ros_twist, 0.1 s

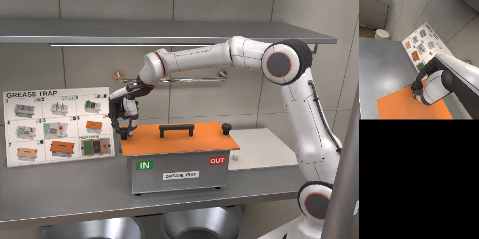R 719 234 221, 0 1 -100, 95 30 0, 17, tips 17 39 177, 25 92 178, 9 63 98, -14 59 88, -31 57 79. Base. Camera -352 786 761, 74 -55 -38, -58 -81 5

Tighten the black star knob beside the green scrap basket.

twist: {linear: {x: 0.000, y: 0.000, z: 0.000}, angular: {x: 0.00, y: 0.00, z: 0.00}}
gripper: {position: 0.003}
thumb: {thumb_x: -0.039, thumb_y: -0.137, thumb_z: 0.030}
index: {index_x: -0.010, index_y: 0.126, index_z: 0.029}
middle: {middle_x: 0.000, middle_y: 0.000, middle_z: 0.000}
ring: {ring_x: 0.000, ring_y: 0.000, ring_z: 0.000}
little: {little_x: 0.000, little_y: 0.000, little_z: 0.000}
cmd_vel: {linear: {x: 0.000, y: 0.000}, angular: {z: 0.00}}
